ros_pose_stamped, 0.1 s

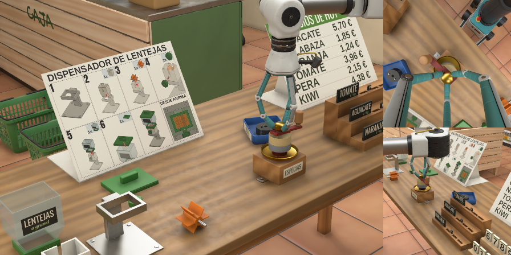R 517 -78 142, 0 0 -100, -12 99 0, 24, tips 0 -18 199, 16 10 199, -17 9 199. Camera -355 1088 818, 65 -63 -43, -71 -71 -3
pose: {position: {x: 0.5172, y: -0.0784, z: 0.1419}, orientation: {x: -0.059, y: 0.998, z: 0.001, w: 0.002}}
gripper: {position: 0.0242}
thumb: {thumb_x: 0.0000, thumb_y: -0.0182, thumb_z: 0.1991}
index: {index_x: 0.0156, index_y: 0.0096, index_z: 0.1990}
middle: {middle_x: -0.0165, middle_y: 0.0092, middle_z: 0.1993}

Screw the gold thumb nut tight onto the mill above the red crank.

pose: {position: {x: 0.5177, y: -0.0786, z: 0.1418}, orientation: {x: -0.068, y: 0.998, z: 0.000, w: 0.000}}
gripper: {position: 0.0100}
thumb: {thumb_x: 0.0000, thumb_y: -0.0142, thumb_z: 0.1981}
index: {index_x: 0.0116, index_y: 0.0076, index_z: 0.1981}
middle: {middle_x: -0.0125, middle_y: 0.0062, middle_z: 0.1983}
